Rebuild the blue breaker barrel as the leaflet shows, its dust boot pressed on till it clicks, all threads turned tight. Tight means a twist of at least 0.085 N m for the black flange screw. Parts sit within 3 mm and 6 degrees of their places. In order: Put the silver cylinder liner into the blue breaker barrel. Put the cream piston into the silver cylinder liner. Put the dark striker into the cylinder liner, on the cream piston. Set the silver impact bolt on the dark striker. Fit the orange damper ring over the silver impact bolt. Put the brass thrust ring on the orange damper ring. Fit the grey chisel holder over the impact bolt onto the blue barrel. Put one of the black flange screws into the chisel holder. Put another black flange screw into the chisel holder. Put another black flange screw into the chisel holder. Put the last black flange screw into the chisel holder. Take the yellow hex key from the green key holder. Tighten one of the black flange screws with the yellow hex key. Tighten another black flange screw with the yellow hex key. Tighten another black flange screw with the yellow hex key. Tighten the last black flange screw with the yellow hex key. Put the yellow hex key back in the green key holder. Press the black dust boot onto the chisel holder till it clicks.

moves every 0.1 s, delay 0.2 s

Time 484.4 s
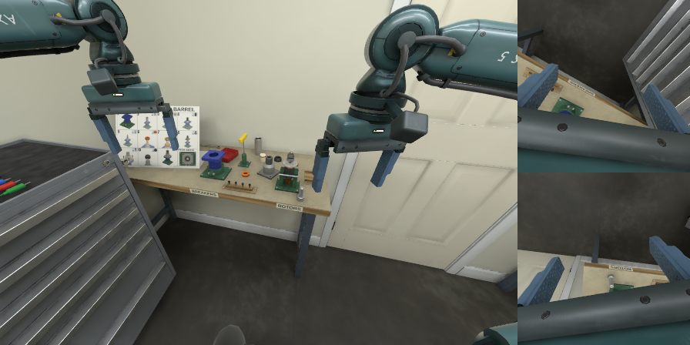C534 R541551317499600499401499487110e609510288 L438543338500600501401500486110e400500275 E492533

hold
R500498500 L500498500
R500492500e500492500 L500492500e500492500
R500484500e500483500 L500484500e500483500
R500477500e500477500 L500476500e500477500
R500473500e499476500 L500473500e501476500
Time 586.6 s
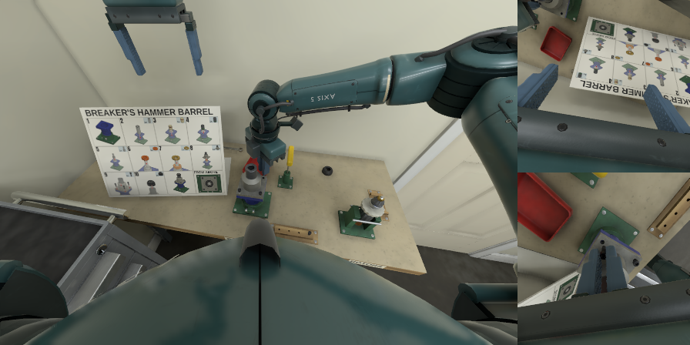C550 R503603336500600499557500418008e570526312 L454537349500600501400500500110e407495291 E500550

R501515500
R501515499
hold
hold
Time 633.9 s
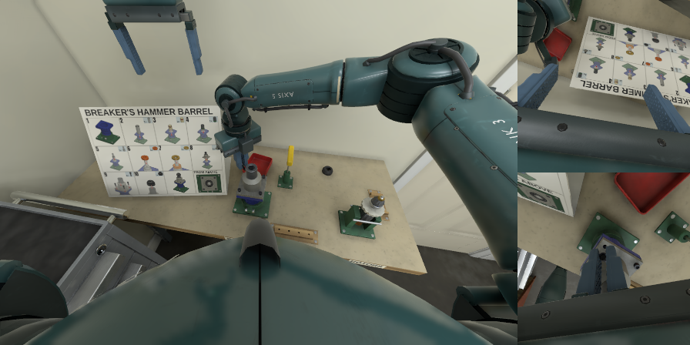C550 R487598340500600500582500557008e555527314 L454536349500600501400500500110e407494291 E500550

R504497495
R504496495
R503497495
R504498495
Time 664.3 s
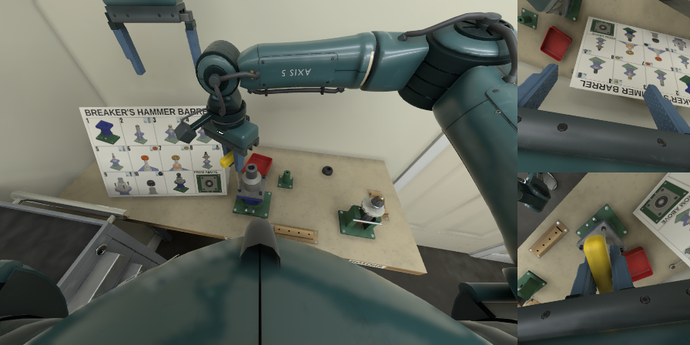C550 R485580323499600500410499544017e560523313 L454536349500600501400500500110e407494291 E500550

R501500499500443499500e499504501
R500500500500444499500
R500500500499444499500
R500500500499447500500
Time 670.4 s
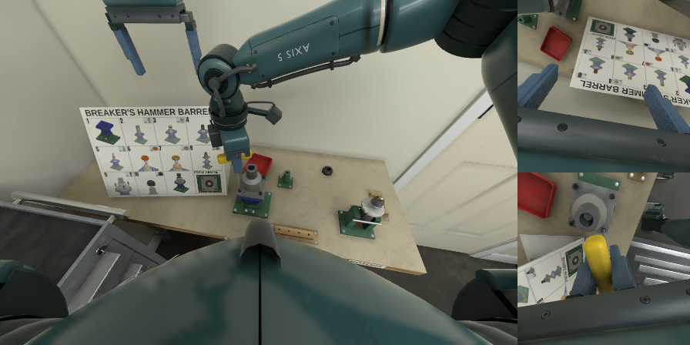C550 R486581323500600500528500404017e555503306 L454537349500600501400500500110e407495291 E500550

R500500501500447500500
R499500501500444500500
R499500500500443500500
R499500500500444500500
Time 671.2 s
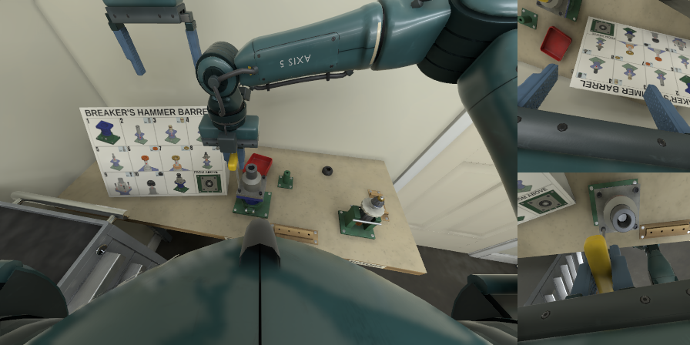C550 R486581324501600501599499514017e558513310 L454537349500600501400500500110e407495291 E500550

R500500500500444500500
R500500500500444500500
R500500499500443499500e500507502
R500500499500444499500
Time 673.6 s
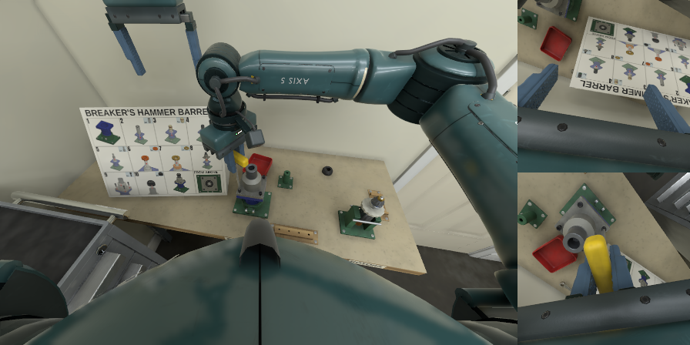C550 R486582323500600500434500425017e560528314 L454537349500600501400500500110e407495291 E500550

R500501500500555501500
R499501500500557500500
R499501500500556500500
R500501500500557500500
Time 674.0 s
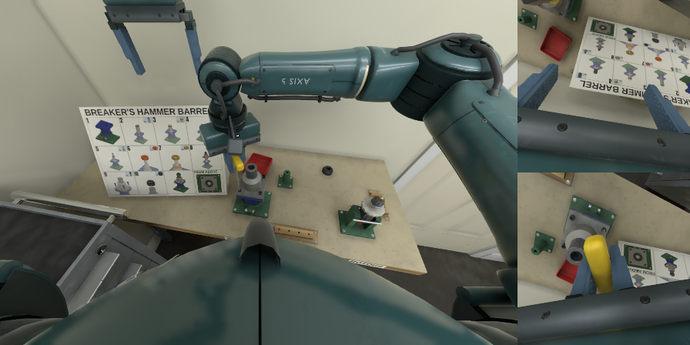C550 R486582323500600500403500475017e560526313 L454536349500600501400500500110e407494291 E500550

R500501500500557501500
R500501500500557501500
R500501500500557500500
R500501500500557500500e498492499
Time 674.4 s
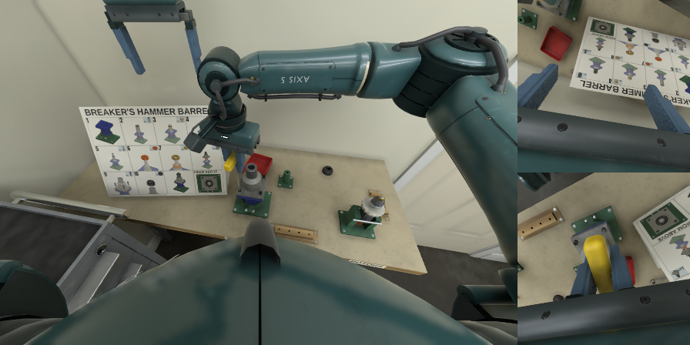C550 R486582323499600500416499554017e560524313 L454536349500600501400500500110e407494291 E500550

R500501501500557500500
R500501501500557500500
R500501501500557500500
R501501501500557500500e498490498
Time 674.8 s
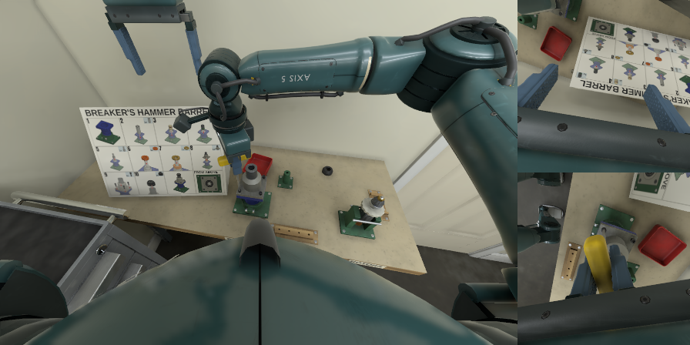C550 R485583324499600500492500600017e559522313 L454537349500600501400500500110e407495291 E500550

R501501501500557500500
R501501500500557500500
R501501500500557499500
R501501500500557499500
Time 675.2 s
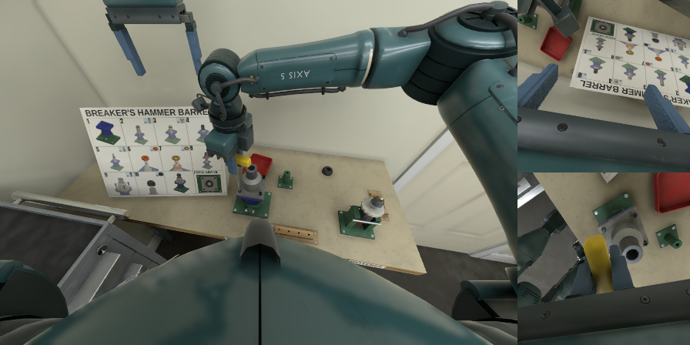C550 R485583324499600500560500580017e559518312 L454537349500600501400500500110e407495291 E500550

R501501500500557500500e496489497
R502501500500557500500
R502501500500557500500
R501501500500557499500
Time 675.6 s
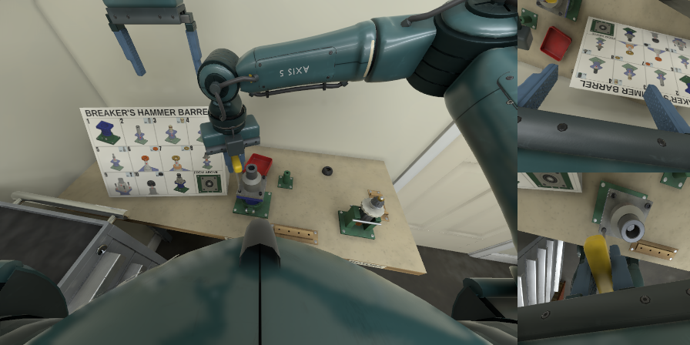C550 R486583324499600500600501500017e558514311 L454537349500600501400500500110e407495291 E500550

R501501500500557499500
R501501500500557499500
R502501500500557500500e495486494
R502501500500553500500
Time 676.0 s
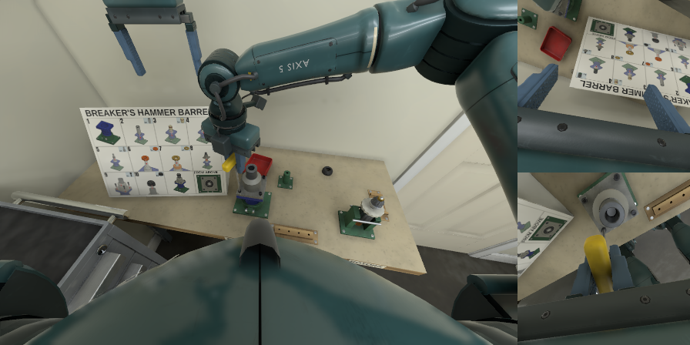C550 R486583324500600500575500434017e557510309 L454537349500600501400500500110e407495291 E500550

R501501500500534499500
R501501500500514499500
hold
hold
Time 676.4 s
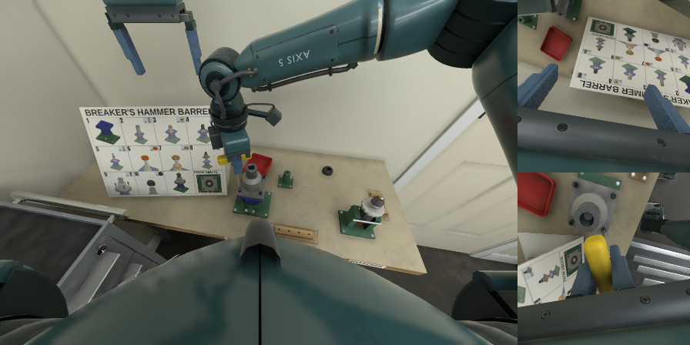C550 R486582324500600499525499403017e556506308 L454536349500600501400500500110e407494291 E500550

R501494500500498499500
R501487500500492499500
R501483499500474499500
R502488497500456499500
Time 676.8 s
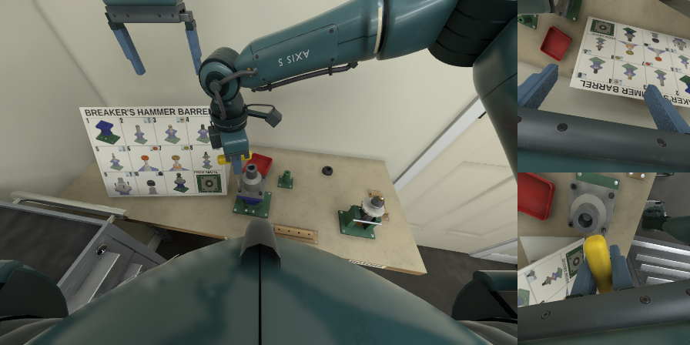C550 R486582323500600499527499404017e556505307 L454537349500600501400500500110e407494291 E500550

R504496495500446500500
R507499493500444500500
R511500492500445500500
R514500492500445500500
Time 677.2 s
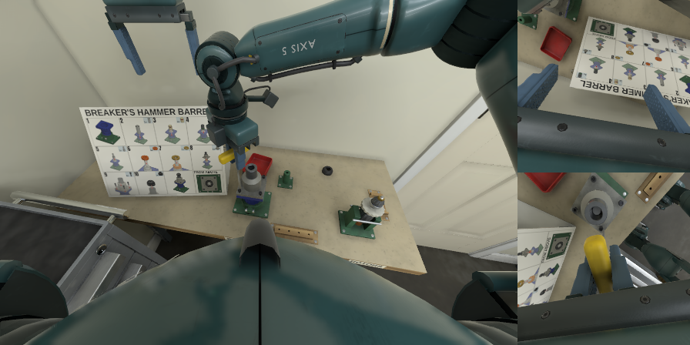C550 R488577322500600500584500446017e560508308 L454536349500600501400500500110e407494291 E500550

R517500495500445500500
R520500497499444499500
R521499502499444499500
R521500506500444499500
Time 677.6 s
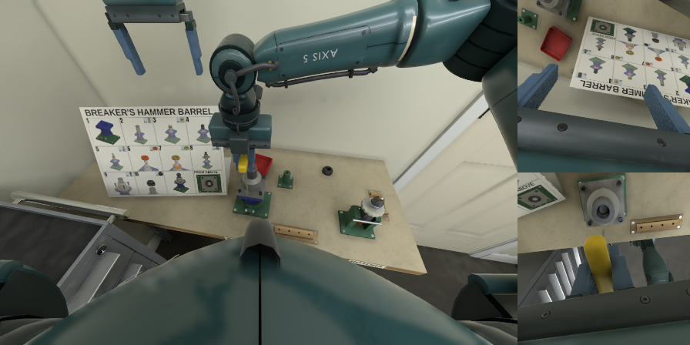C550 R494577319500600501599500513017e568512309 L454536349500600501400500500110e407495291 E500550

R518500512500445500500
R516500515500444500500
R512500518499445499500e509508500
R508501519500445499500
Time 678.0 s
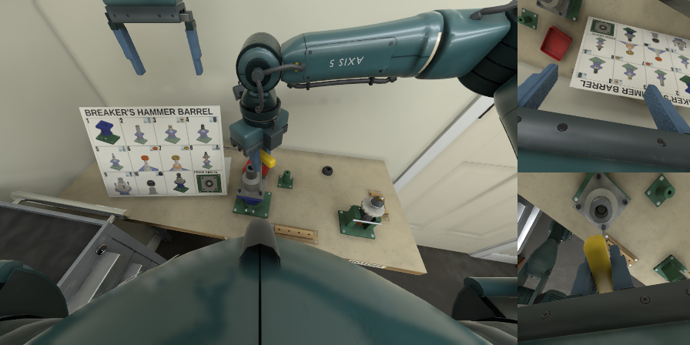C550 R503577324499600500551500586017e576518309 L454536349500600501400500500110e407495291 E500550

R503500519500445500500
R500500518500444500500
R498500515500444499500
R496500511500444499500
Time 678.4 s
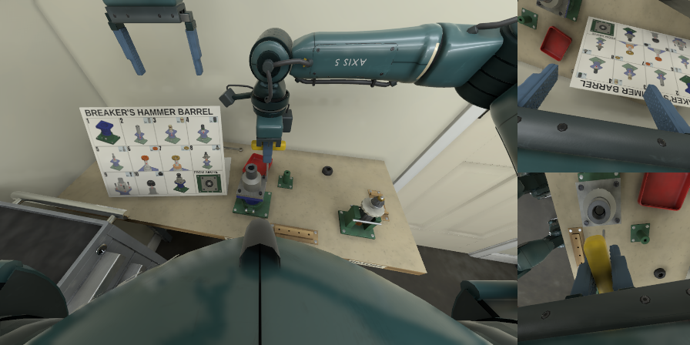C550 R505577331499600500474500597017e577521310 L454537349500600501400500500110e407495291 E500550

R496499507500444500500
R497500505500444500500
R499500503500444500500
R500500501500444499500
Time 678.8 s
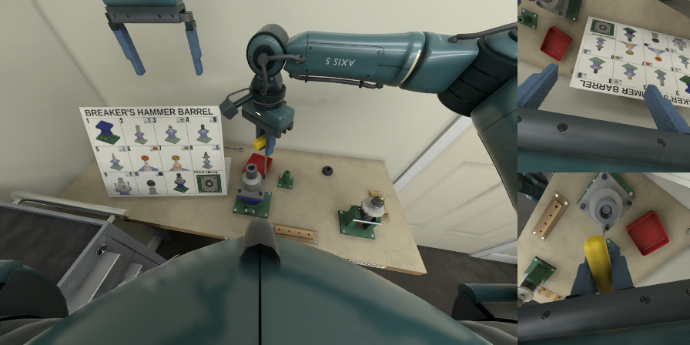C550 R504577335500600500412500548017e574525311 L454537349500600501400500500110e407495291 E500550

R501500500500444499500e501502500
R501500499499448500500
R500501500499467500500
R500501500500487500500
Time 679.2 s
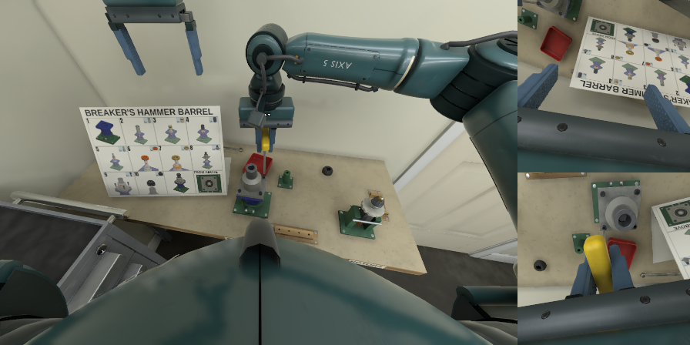C550 R504577335500600500404500472017e574526311 L454537349500600501400500500110e407495291 E500550

R500501500
hold
hold
R500504500500504500500
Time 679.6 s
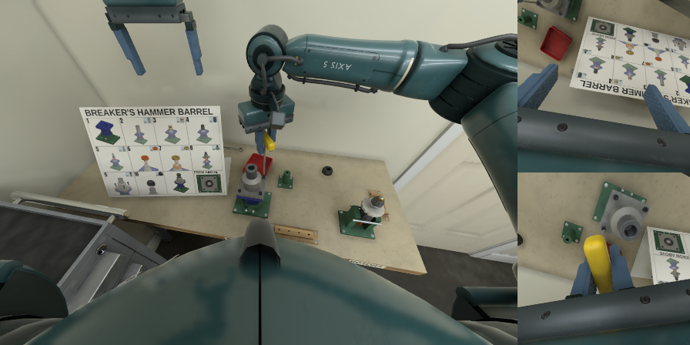C550 R504578335500600500408500461017e574527311 L454537349500600501400500500110e407495291 E500550

R499508500500507500500
R499510500
R499508500500506500500
R499505500500523500500
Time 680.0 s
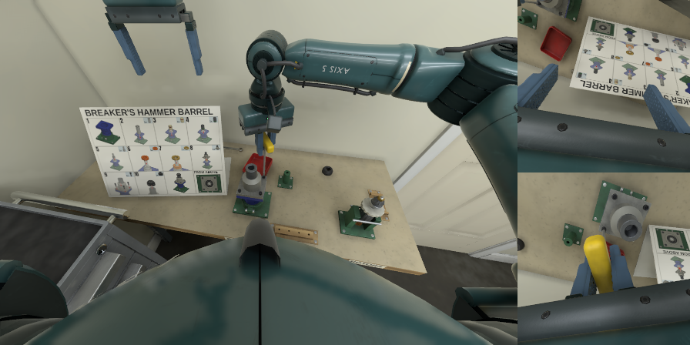C550 R504581335500600500405500467017e574528312 L454537349500600501400500500110e407495291 E500550

R499502500500544500500
R499501500500555500500e500494499
R499501500500557501500
R499501500500557501500
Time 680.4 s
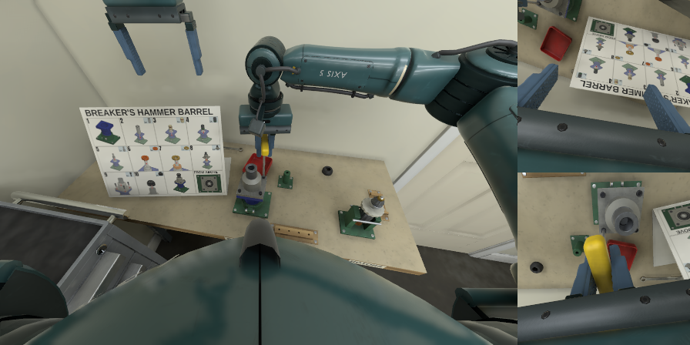C550 R503581336500600500404500529017e574527312 L454537349500600501400500500110e407494291 E500550

R500501500500557500500
R500502501500557500500
R500502501500557500500
R500502501500557500500e499493499
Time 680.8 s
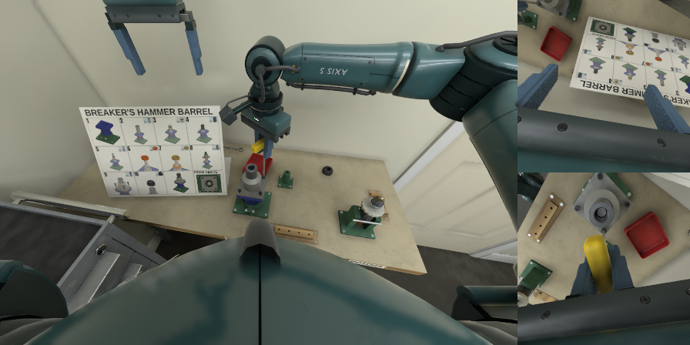C550 R503581336500600500447500585017e574525311 L454536349500600501400500500110e407495291 E500550

R500501501500558500500
R501502501500558500500
R501502501500557500500
R502502501500557500500
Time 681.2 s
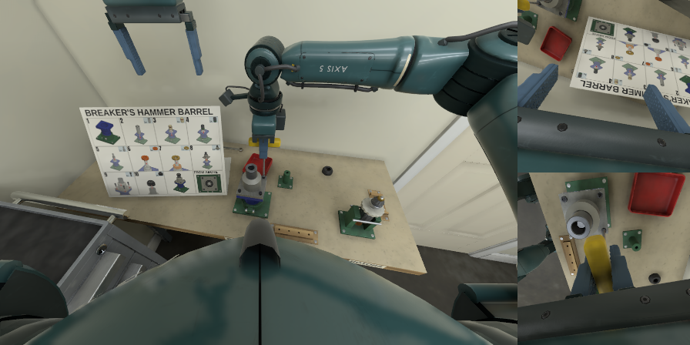C550 R503582336500600500536500593017e573523311 L454537349500600501400500500110e407495291 E500550

R502502500500557500500
R502502500500557500500e500491498
R502502500500557500500
R502502500500557500500
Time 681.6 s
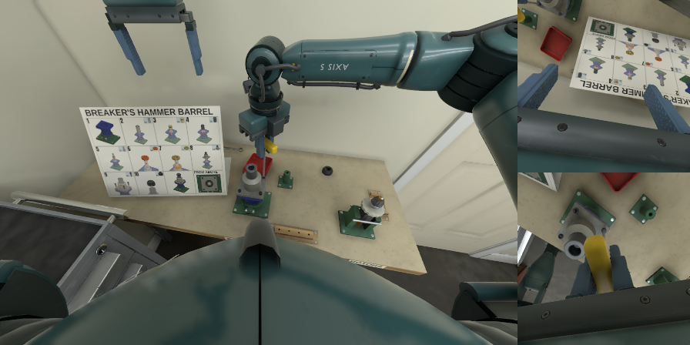C550 R503582337499600501593500537017e573521311 L454537349500600501400500500110e407495291 E500550

R502502500500558499500
R502502499500558499500
R502502499500557500500
R502502499500557500500
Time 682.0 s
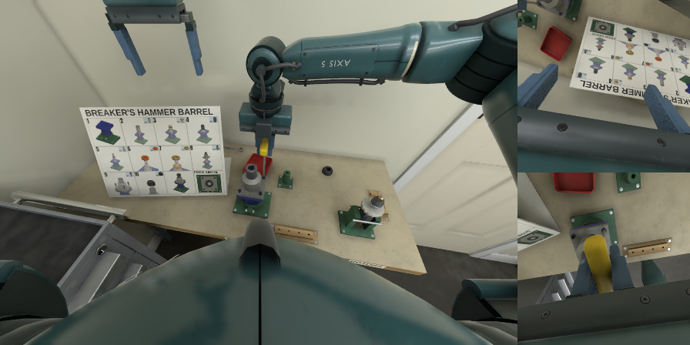C550 R504582336500600501590500456017e573518310 L454537349500600501400500500110e407495291 E500550

R501502499500557500500e496490498
R501502499500557500500
R501501499500554500500
R501497499499534500500
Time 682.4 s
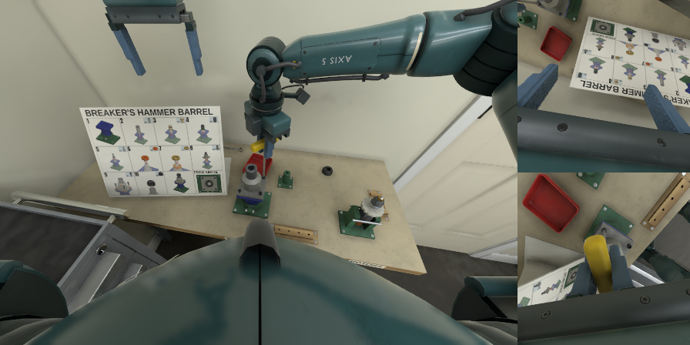C550 R504582336500600500529500404017e572514309 L454537349500600501400500500110e407495291 E500550

R501494500499510499500
R500493500500480499500
R499496500500457499500
R500500501499445500500
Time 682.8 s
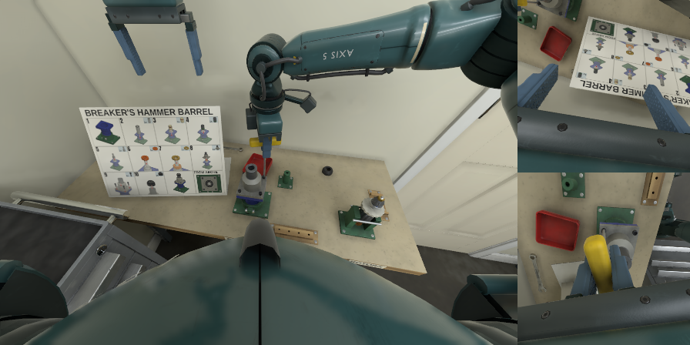C550 R504580336501600500529500404017e572512309 L454537349500600501400500500110e407495291 E500550

R500501502499444500500
R499500501500444500500
R499499501500444500500
R499499501500444500500
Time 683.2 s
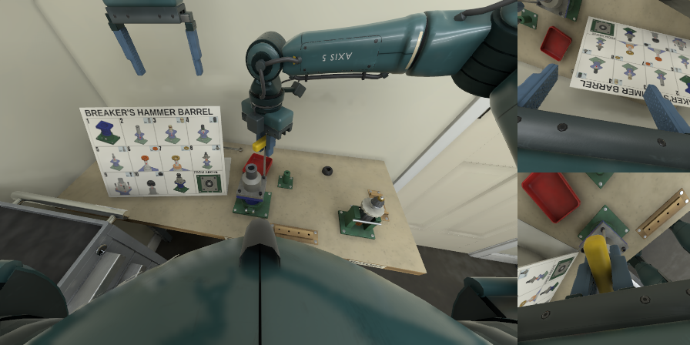C550 R504580336501600500585499447017e573516310 L454537349500600501400500500110e407495291 E500550

R499500501500444500500
R499500500500443500500
R499500499500444499500e500504501
R499500499499444499500
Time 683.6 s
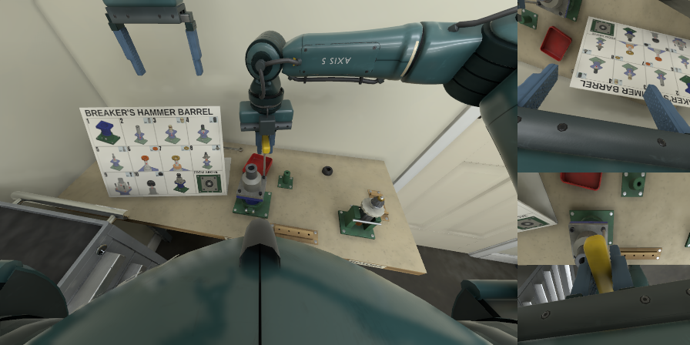C550 R503580337500600501597500525017e573520310 L454537349500600501400500500110e407495291 E500550

R498500499499443499500
R499500500499443500500
R500500499500444500500
R500500499500444500500
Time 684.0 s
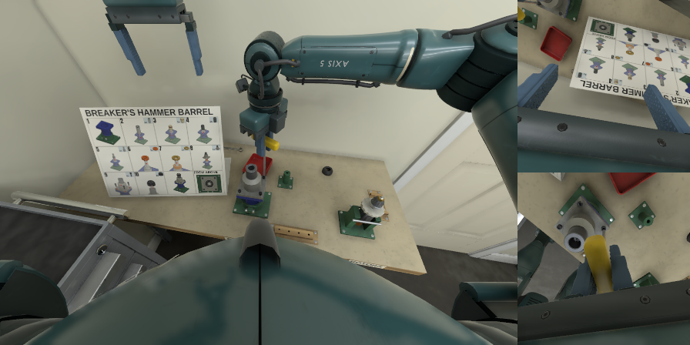C550 R503580336500600500539500592017e573522311 L454537349500600501400500500110e407495291 E500550

R499500499500443500500
R499500499499443500500
R500500499499444499500
R501500499500444499500
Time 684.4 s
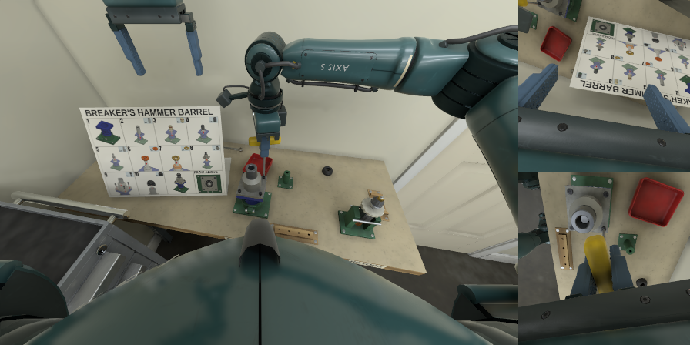C550 R503580336499600500460500591017e574525311 L454537349500600501400500500110e407495291 E500550

R500500499500443500500
R501500499499443500500
R501500499499444499500e500501500
R501500500500444499500
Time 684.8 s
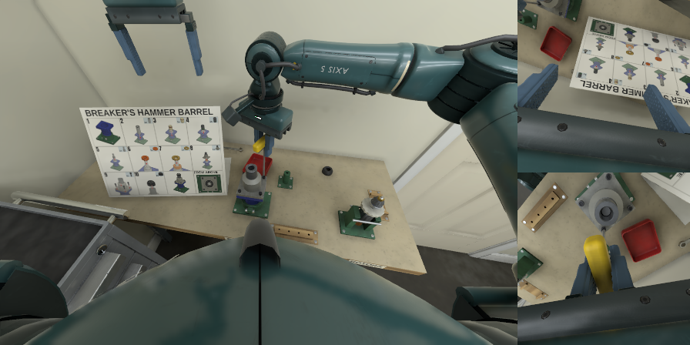C550 R503580335500600500409500542017e574527312 L454537349500600501400500500110e407495291 E500550

R500500500500443500500
R501500500499444500500
R501500500499448499500
R501500500500466499500
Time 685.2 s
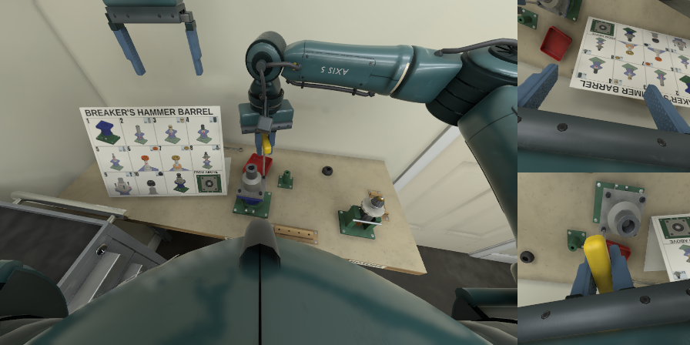C550 R504580335500600499411500455017e574528312 L454537349500600501400500500110e407495291 E500550

hold
hold
R500500500500500501500
hold
